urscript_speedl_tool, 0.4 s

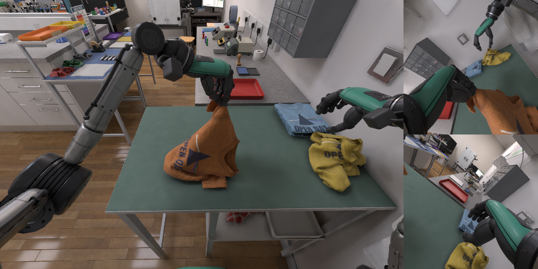R 335 277 340, -3 93 37, -10 -37 92, 40, tips 14 19 124, 21 74 125, 4 74 125, -12 75 121, -28 77 110. L 55 238 367, 28 95 10, -91 30 -28, 0, tips 14 -44 124, 21 -50 125, 4 -51 125, -13 -47 122, -27 -49 110. Base. Head 0 42. Camera 1395, 0 70 71, 100 0 0

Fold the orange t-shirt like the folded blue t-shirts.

speedl(in_tool([0.000, 0.000, 0.000, 0.00, 0.00, 0.00]), a=5) # right
rq_move(149) # right
set_thumb([0.000, 0.000, 0.000]) # right
set_index([0.000, 0.000, 0.000]) # right
set_middle([0.000, 0.000, 0.000]) # right
set_ring([0.000, 0.000, 0.000]) # right
set_little([0.000, 0.000, 0.000]) # right
speedl(in_tool([-0.107, -0.019, -0.158, 0.33, -0.20, -0.44]), a=5) # left
rq_move(255) # left
set_thumb([0.000, 0.000, 0.000]) # left
set_index([0.000, 0.000, 0.000]) # left
set_middle([0.000, 0.000, 0.000]) # left
set_ring([0.000, 0.000, 0.000]) # left
set_little([0.000, 0.000, 0.000]) # left
set_base([0.000, 0.000, 0.000])
set_head([0.00, 0.00])
